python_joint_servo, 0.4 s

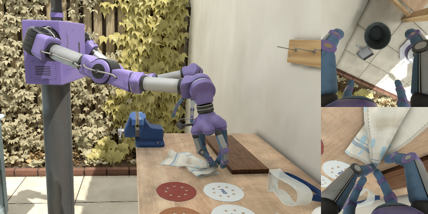R joints 67 19 22 33 -90 -18, 821 -527 925, 24 -8 -97, 87 47 18, 0, tips 0 -11 180, 47 0 179, 0 9 178, -47 0 179. L joints 49 0 55 47 -131 137, 737 258 892, 0 0 -100, 0 -100 0, 195, tips 0 110 179, 110 0 179, 0 -110 179, -110 0 179. Camera 717 -1598 1354, -9 97 -22, 99 10 3
right.servo_j([1.177, 0.333, 0.382, 0.584, -1.573, -0.322])
right.gripper.move(0.000)
right.move_thumb(0.000, -0.011, 0.180)
right.move_index(0.047, 0.000, 0.179)
right.move_middle(0.000, 0.009, 0.178)
right.move_ring(-0.047, 0.000, 0.179)
left.servo_j([0.851, 0.000, 0.963, 0.827, -2.282, 2.399])
left.gripper.move(0.195)
left.move_thumb(0.000, 0.110, 0.179)
left.move_index(0.110, 0.000, 0.179)
left.move_middle(0.000, -0.110, 0.179)
left.move_ring(-0.110, 0.000, 0.179)

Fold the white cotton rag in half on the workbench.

right.servo_j([1.162, 0.322, 0.374, 0.546, -1.489, -0.366])
right.gripper.move(0.001)
right.move_thumb(0.000, -0.009, 0.179)
right.move_middle(0.000, 0.005, 0.175)
